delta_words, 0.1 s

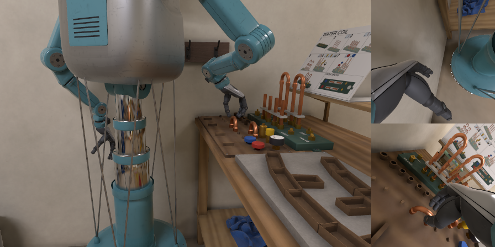R 210 241 1100, 0 100 0, 99 0 11, 26, tips 15 26 124, 21 67 125, 4 67 125. L -395 456 1167, -27 85 -44, -44 -52 -73, 96, tips 15 12 123, 21 -106 124, 4 -106 125. Base. Camera 1078, 0 25 97, 100 0 0

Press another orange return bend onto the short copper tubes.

R down 10 tipaway 0 close 19t500510500i500490500m500490500 L right 0 tipaway 0 B500500500
